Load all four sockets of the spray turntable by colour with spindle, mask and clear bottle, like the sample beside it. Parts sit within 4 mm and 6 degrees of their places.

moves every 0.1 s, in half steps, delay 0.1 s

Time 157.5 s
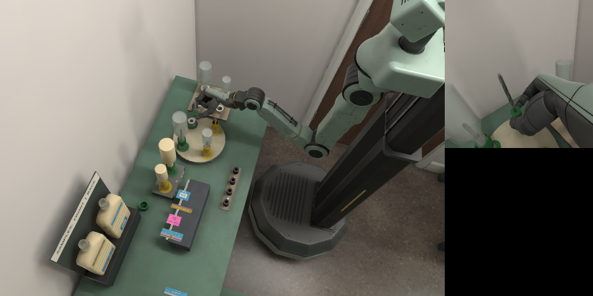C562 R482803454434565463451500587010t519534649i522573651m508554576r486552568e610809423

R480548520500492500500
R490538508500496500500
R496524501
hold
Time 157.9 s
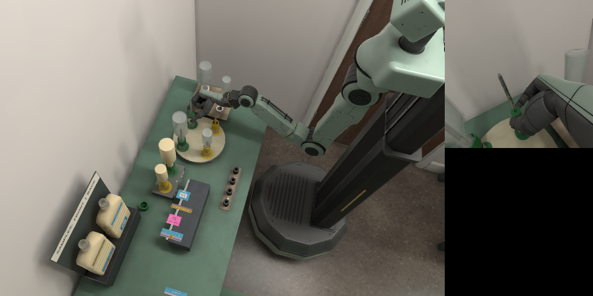C562 R479813458436565459445500584010t519534649i522573651m508554576r486552568e607809424

hold
R500500500
R498504501499500498500
R498508501497500497500
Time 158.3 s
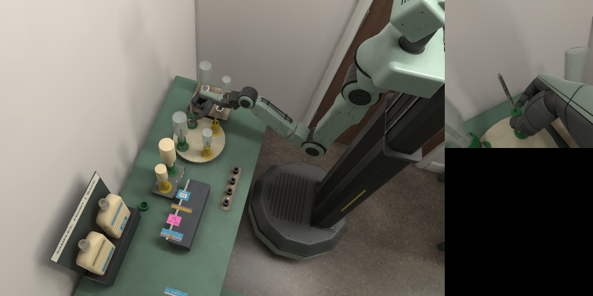C562 R479814458436565459446500584010t519534649i522573651m508554576r486552568e608809424

R498512501t504516496
R501516502
R502520499
R502522499
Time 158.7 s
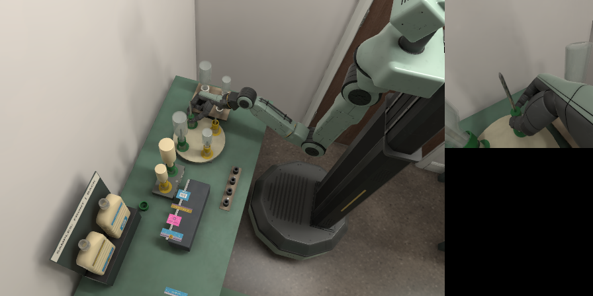C562 R478817458437565458446502584010t520534649i522573651m508554576r486552568e608809424

R500522500
R500522500
R500516500
R500512500
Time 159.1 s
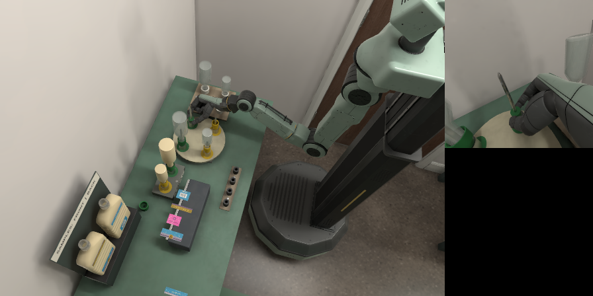C562 R478822458437565458446502584010t520534649i522573651m508554576r486552568e609809424

hold
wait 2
Rt501508498i501492497
R500502500t499500500i500500501
Rt500499500i500501500
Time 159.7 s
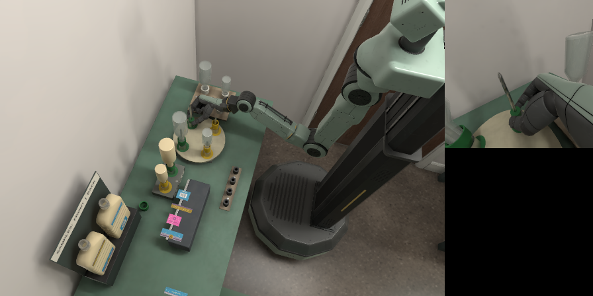C562 R478822458437565458446501584011t521534649i522573651m508554576r486552568e609809423

hold
Rt500499500i500500499
R500500500500498500500i500501500
Rt500495500i499505500m500500501r500500501
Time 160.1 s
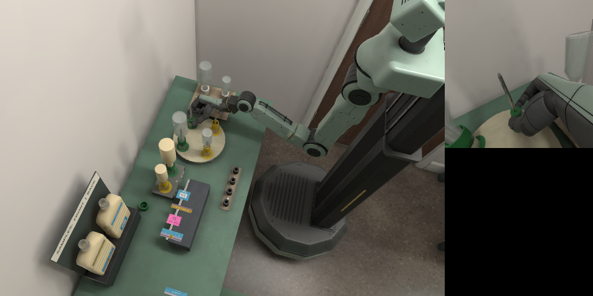C562 R478822458437565458446502584014t521532649i522575651m508554576r486552568e609809423

Rt499492499i498512499m500501504r500498505
Rt499492500m500498508r500499506
Rt499497500i499506500m500496507r500499506
R503498501m500498508r500499506
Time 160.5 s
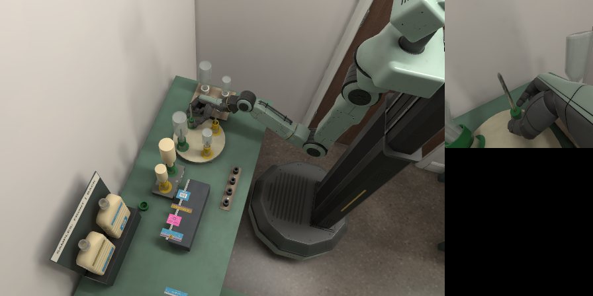C562 R479822458437565457445502583025t520525649i520585650m508554580r486550572e609809424

R514492508t500498500i500503500m499500506r500498505
R525482514t500499500m500500503r500498504
R525474514m500501502
R519464510
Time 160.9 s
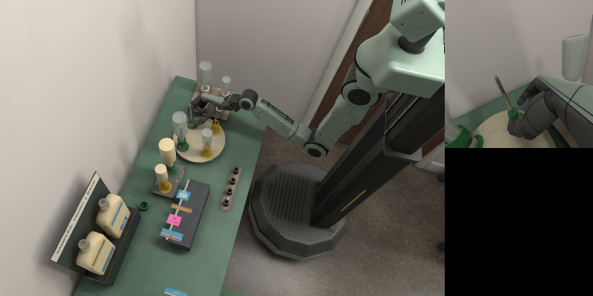C562 R481820459437565457445502584028t520523649i520588650m508552588r486549578e611809423

R505444502503500497500r500500501
R493422494504500494500i500499500
R482406487504498492500
R473398484505498492500
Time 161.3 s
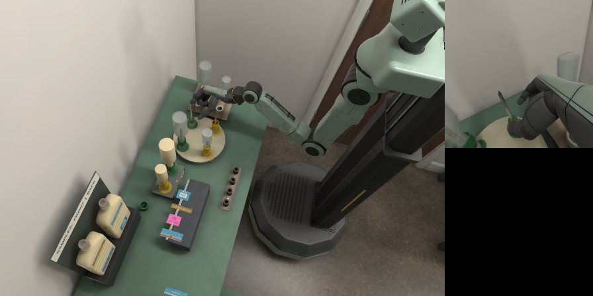C562 R483808460438567459445501584029t520523649i520589650m508552589r486548580e607809425

R466396483507498491500
R460398479507498491500
R452404473507498491500
R444412465507498489500
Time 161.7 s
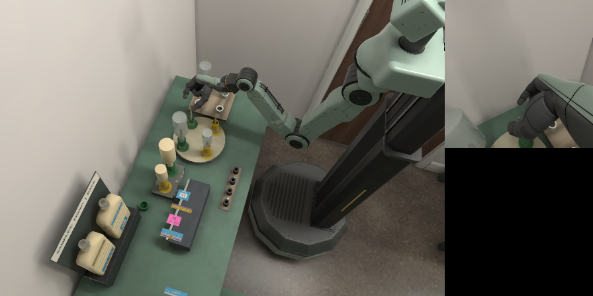C562 R476786456443573462445501583028t520523649i520588650m508552589r486548580e587805432

R435422458508498488500
R430432449508496488500
R428450437508496488500
R427468429508498488500
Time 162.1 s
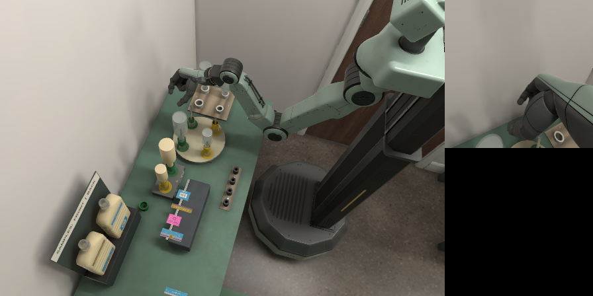C562 R463768447450580465443501582028t520523649i520588650m508552589r486548580e562793433

R430486419508498488500
R436500413511498490500
R444516408511498490500
R454526404509496490500
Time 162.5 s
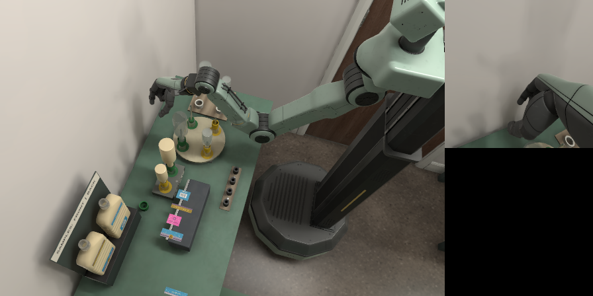C562 R447765430459586471442500581028t520523649i520588650m508552589r486548580e547783423

R462532403509496490500
R466538404508498488500
R475542403508498488500
R481542403509496490500
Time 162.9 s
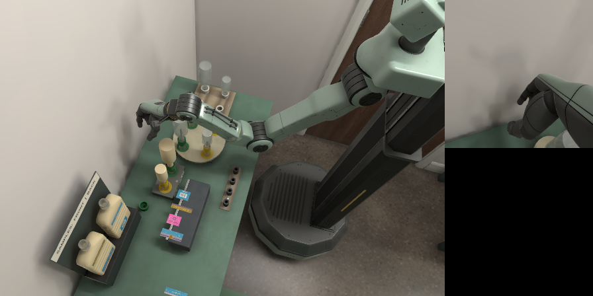C562 R439772409468592476440500580028t520523649i520588650m508552589r486548580e542778410

R485544403507496491500
R490546404507496491500
R494548404507496491500
R499548404505496492500
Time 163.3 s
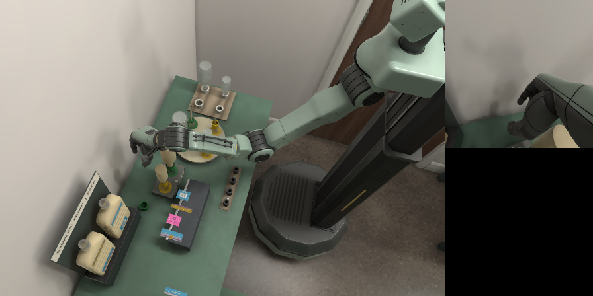C562 R435782387476595482438500578028t520523649i520588650m508552589r486548580e541774398

R503548405506498493500
R505550411504498494500
R506548425502498495500
R506548442503498497500
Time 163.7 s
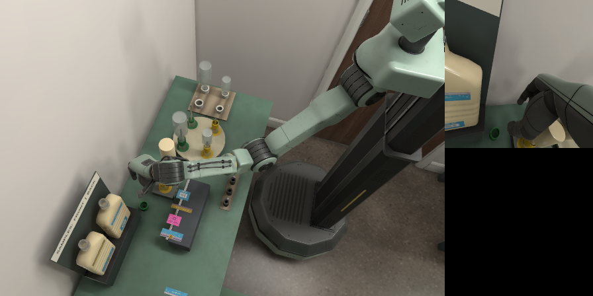C562 R436794366483598486436500577028t520523649i520588650m508552589r486548580e542769387

R503548467
R499552492499500498500
R495560508499500498500
R490564514
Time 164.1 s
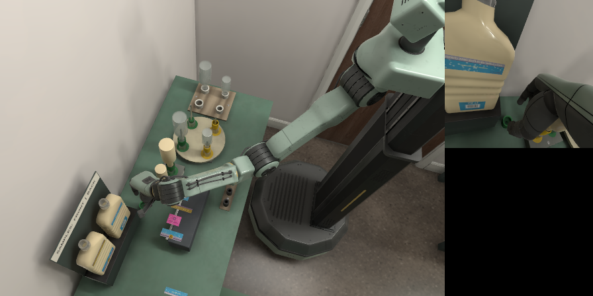C562 R437805358485598488436500577028t520523649i520588650m508552589r486548580e543768383

R489566517
R490560514
R493548511
R497532510
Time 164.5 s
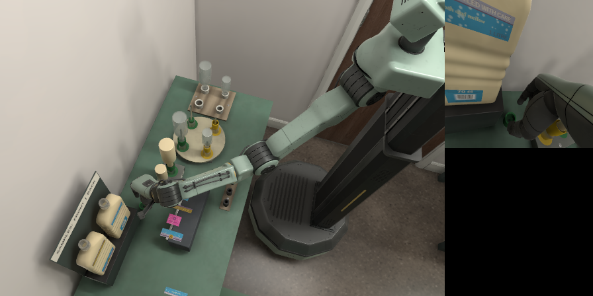C562 R435820361486598488436500577028t520523649i520588650m508552589r486548580e543769385

R500516506
hold
hold
hold
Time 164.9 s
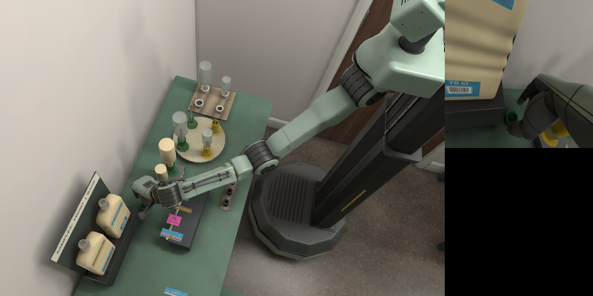C562 R434824362485598487436500577028t520523649i520588650m508552589r486548580e543770386

hold
R500514500
R498528501
R498532501
R500532500
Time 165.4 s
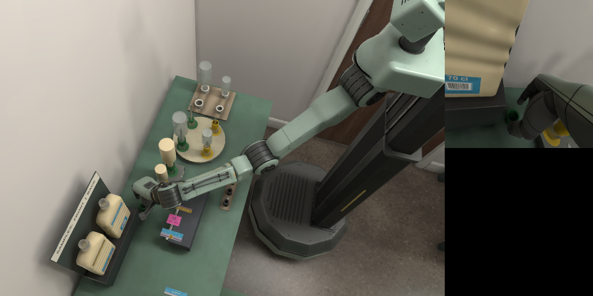C562 R434827362485598488436500577028t520523649i520588650m508552589r486548580e543770386

R502530499
R502522499
R500512500
hold
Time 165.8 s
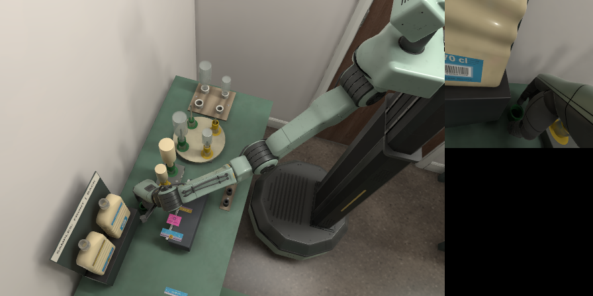C562 R434834362485598487436500577028t520523649i520588650m508552589r486548580e543769386

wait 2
Rt499502500i499498500
Rt500506500i500495500
R500500500500498500500
Rt500505500i501495500
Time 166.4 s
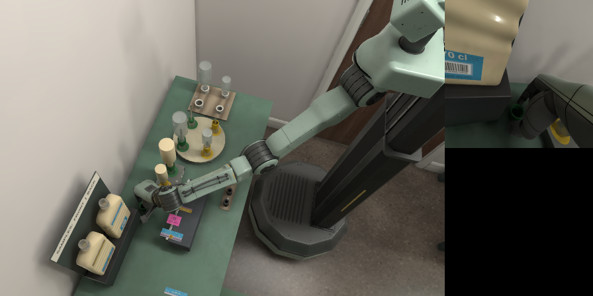C562 R434834362485598487436500577025t520525649i519587650m508552589r486548580e543769386

Rt499505500i500495500
Ri500495500
R500500500500498500500t500505500i500495500
Rt501503499i501496499
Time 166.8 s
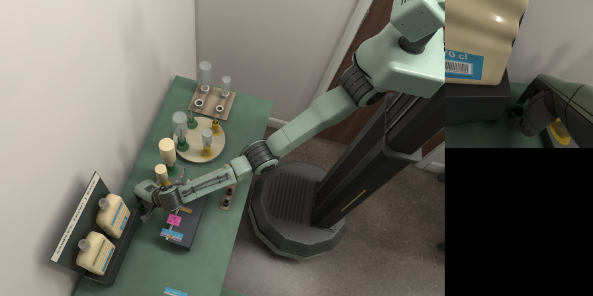C562 R434834362485598487435500576017t519531649i520582650m508552589r486548580e543770386

R500500500t501509498i501491498m500500497r500500497
Rt501515496i502485496m500500496r500500496
hold
Rt501516496i502484496m500500496r500500496
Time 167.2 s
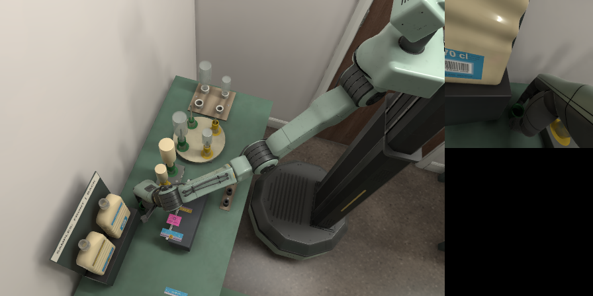C562 R434834362486598487434500576015t520532649i520580650m508553587r486548577e543770386

R500496500m500500496
R500480500m500500496r500500497
R500464500m500500496r500501497
R502448499
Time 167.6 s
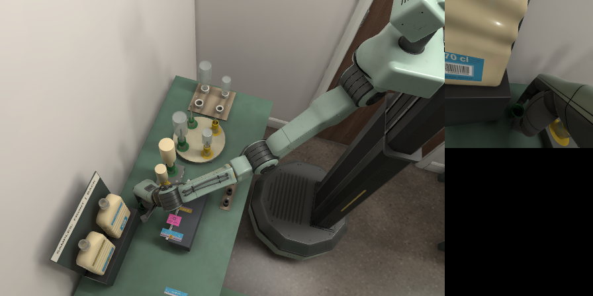C562 R434832362485598487434500575015t520532649i520580650m508553582r487548573e543770386

R503436497m500500496r500501497
R505426490
R509420484m500501497r500501497
R510420481
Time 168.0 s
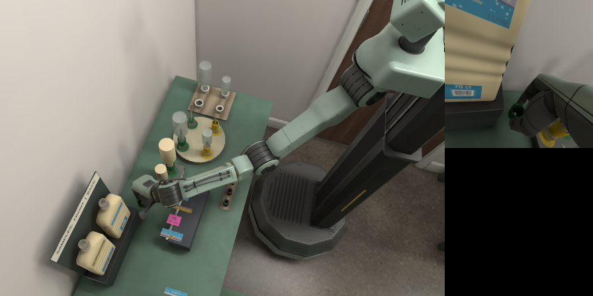C562 R435819361485598487434500576015t520532649i520580650m509553577r486550570e543770385

R512426485
R509438495r500502499
R505446509
R502446533
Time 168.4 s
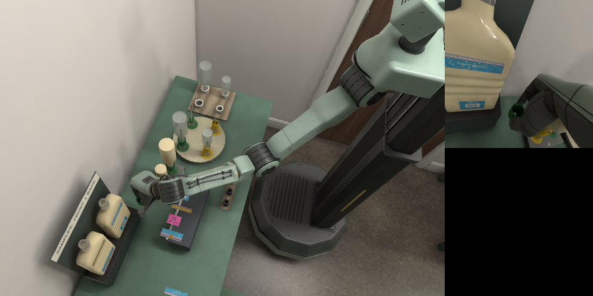C562 R437802358485598487434500576015t520532649i520580650m508554576r486551568e543768383

R500442558500498500500
R497444578
R495450591
R494458598499498498500
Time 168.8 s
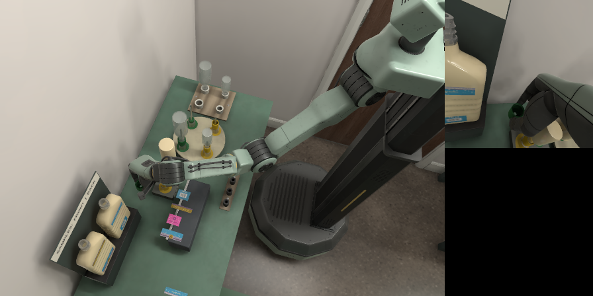C562 R437790370485598487434500575015t520532649i520580650m508554576r486552567e541769388

R493468601
R493476603502498499500
R496482604
R500488604500498500500
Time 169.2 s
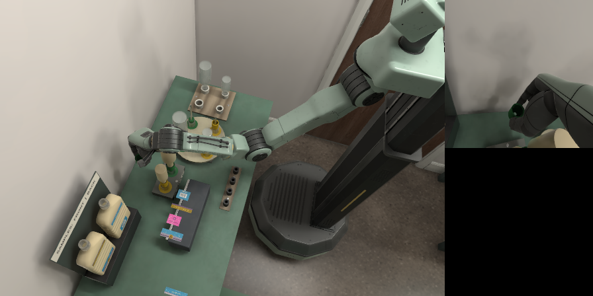C562 R436782392486598487433500574015t520532649i520580650m508554576r486552567e538771399

R503494606500498500500
R507500606502498499500
R514504606502496499500
R523506602500496500500
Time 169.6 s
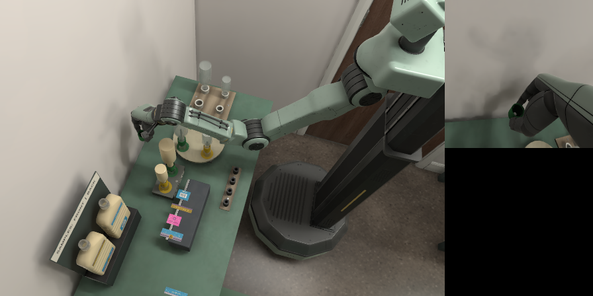C562 R436781416486598487431500573015t520532649i520580650m508554576r486552567e539774412

R532510599500496500500
R544512595500496500500
R552514589500496500500
R565514578
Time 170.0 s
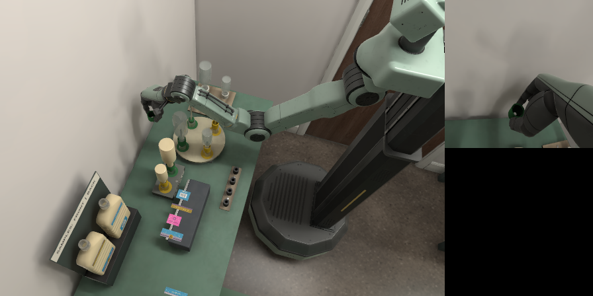C562 R443783438487598486429500570015t520532649i520580650m508554576r486552567e544780424

R576514568502498499500
R586512553502496499500
R589508539499496498500
R581506523499498498500
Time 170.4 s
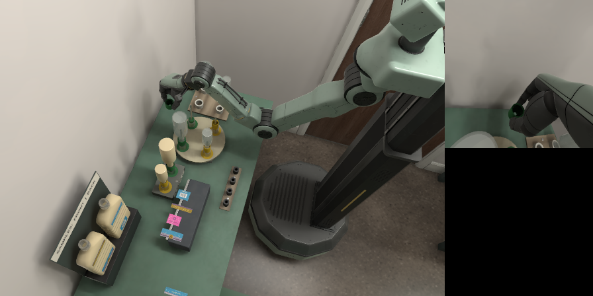C562 R460786453486598486427499568015t520532649i520580650m508554576r486552567e555789432

R568504511
R551504505
R532504501
R516504498
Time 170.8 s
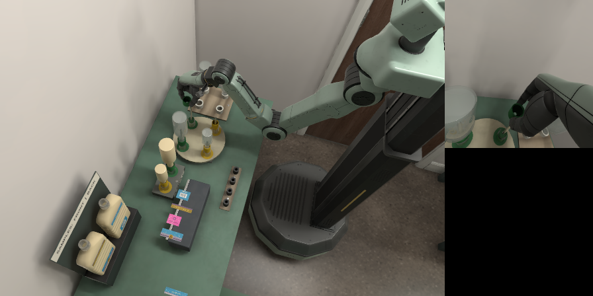C562 R475787457487598486426499567015t520532649i520580650m508554576r486552567e565795434

R504502499499498498500
hold
hold
R501504497503500501500
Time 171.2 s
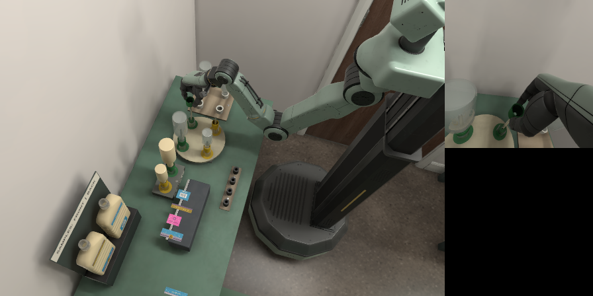C562 R477787457487598486426500567015t520532649i520580650m508554576r486552567e566795434

R503508497
R503514497501500502500
R501520497
R500532500
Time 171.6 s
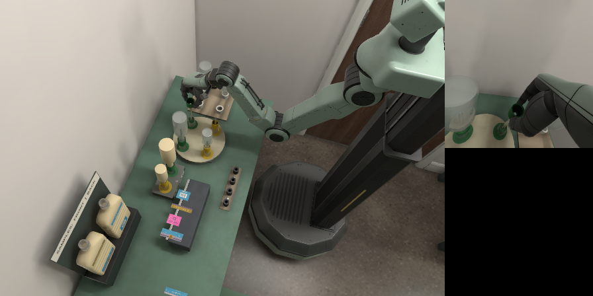C562 R478789457487598487426499567015t520532649i520580650m508554576r486552567e568797433

R500542500
R500552500
R500562500
R500564500
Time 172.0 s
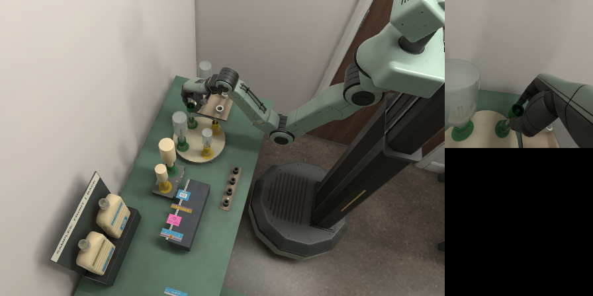C562 R478798457487598487426499567015t520532649i520580650m508554576r486552567e573800431

R502562499
R502552499
R500542500
R501530502
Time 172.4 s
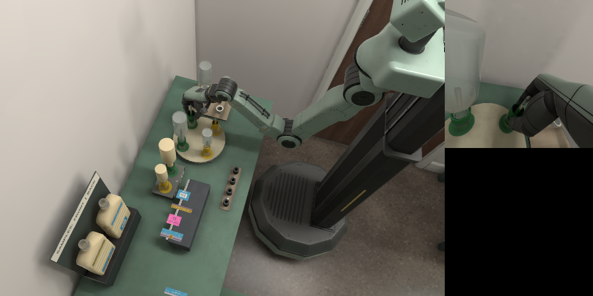C562 R478812457487598487426499567015t520532649i520580650m508554576r486552567e581803429

R501520502
hold
R500504500
hold
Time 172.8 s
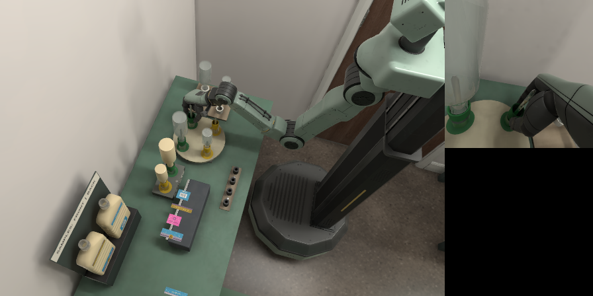C562 R478816457486598487426499567015t520532649i520580650m508554576r486552567e583804429

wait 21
Rt501509498i502490498
R500502500t500502500i500498500
Rt500499500i500501500
hold
Rt500499500i500501500
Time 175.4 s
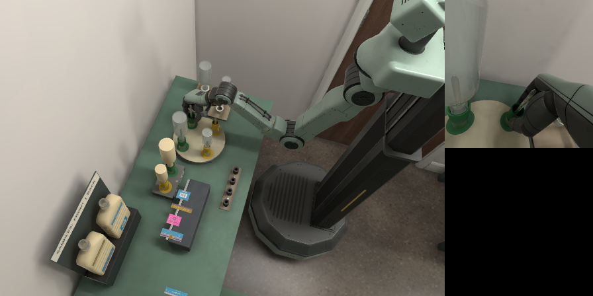C562 R478816457486598487426499567018t520531649i520581650m508554576r486552567e583804429

Rt500499500
Rt500496500i499504500
Rt500492499i499508499m500499506r500498505
Rt500493500m500499507r500499506
Ri500505500m500500507r500499506
